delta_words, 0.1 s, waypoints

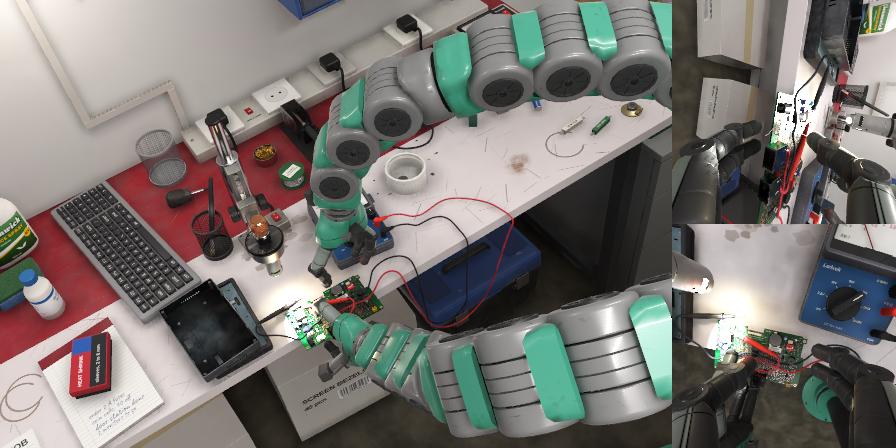R -151 1000 778, -11 99 1, 73 8 68, 59, tips 0 -39 145, 12 38 146, -12 37 147. L -191 1064 703, -54 55 64, -36 -84 42, 49, tips 0 33 146, 12 -32 146, -12 -33 146. Camera 1069, -12 75 65, 99 16 0

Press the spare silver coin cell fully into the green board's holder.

R right 14 up 20 near 1 tipleft 2 open 1t500499500i500501500m500501500 L right 2 up 2 near 2 open 1t500500500i500500500m500500500
